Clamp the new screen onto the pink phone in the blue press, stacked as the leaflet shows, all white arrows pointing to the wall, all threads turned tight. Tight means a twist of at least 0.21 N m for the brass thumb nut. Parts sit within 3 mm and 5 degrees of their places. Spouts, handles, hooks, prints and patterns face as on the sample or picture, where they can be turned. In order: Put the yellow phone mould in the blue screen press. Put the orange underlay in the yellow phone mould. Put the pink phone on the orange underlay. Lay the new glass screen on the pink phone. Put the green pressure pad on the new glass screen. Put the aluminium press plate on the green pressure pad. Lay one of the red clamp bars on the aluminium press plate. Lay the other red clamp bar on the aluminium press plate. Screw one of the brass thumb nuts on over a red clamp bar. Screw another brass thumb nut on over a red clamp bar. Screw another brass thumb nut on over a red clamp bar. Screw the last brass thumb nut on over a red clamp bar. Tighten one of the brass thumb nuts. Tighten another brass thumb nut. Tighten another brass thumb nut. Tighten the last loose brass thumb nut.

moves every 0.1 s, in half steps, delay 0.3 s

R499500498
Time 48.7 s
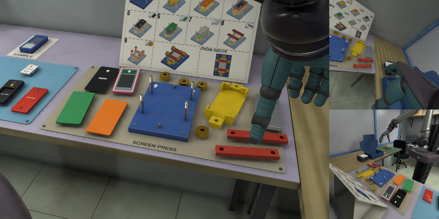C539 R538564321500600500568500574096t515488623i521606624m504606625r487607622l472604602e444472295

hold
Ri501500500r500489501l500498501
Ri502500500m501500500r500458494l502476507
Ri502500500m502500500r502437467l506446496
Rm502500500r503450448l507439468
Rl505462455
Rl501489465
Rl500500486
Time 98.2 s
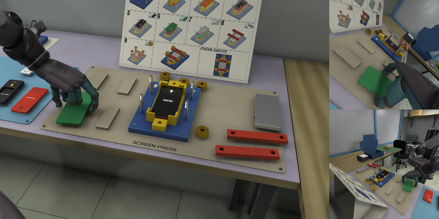C539 R445625402501600500600499491074t515502624i524592625m507592625r490540566l479539560e390522334

Rt500512500i500487500m500488500
Ri500493500m500488500
Rt500504500m500498500l500500499
Rt500508499i499497500m499500499r500500497l500500497
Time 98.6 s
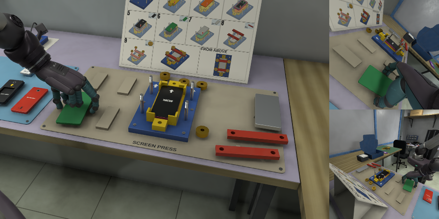C539 R445626402501600500600499491072t515503624i524590625m507591625r490540566l479539560e390523334

Rl501500497
Rt500509499i499494500m500496499r500500497
R501492497i500493500m500494500r500500497l501501498
R501486497t501508500l501501498
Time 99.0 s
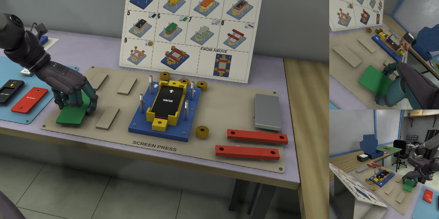C539 R445626402502600500600499491059t515510624i524584625m507584625r490540565l478539558e390523334

R501472497r500500497l500500498
R499464498t501509500m500496499r500500497l500500498
R499462498
R499466498t501510500r500501497l500501498
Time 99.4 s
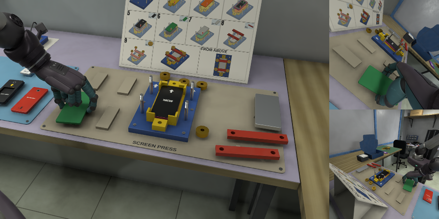C539 R445625402501600500600499491058t515510624i524583625m506583625r490540561l479540555e390523334

R501476497
hold
Rm500497500r499501499l500501499
hold
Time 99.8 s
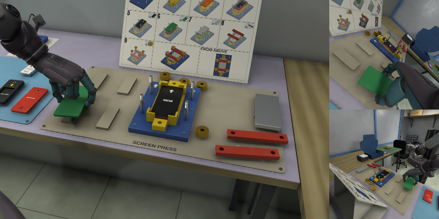C539 R445620402502600500600498491058t515510624i524583625m506583625r491540558l479540553e391520331

hold
Rr500502499
hold
hold
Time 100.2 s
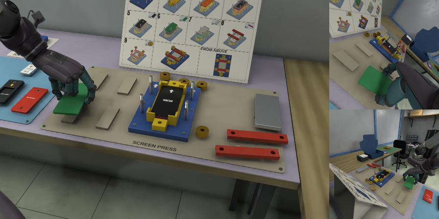C539 R445618402501600500600499491058t515510625i524583625m506583625r490541557l478541552e392519331

R499482498
R504460499
R519432500
R544416499500502500500
R580430499500506500500
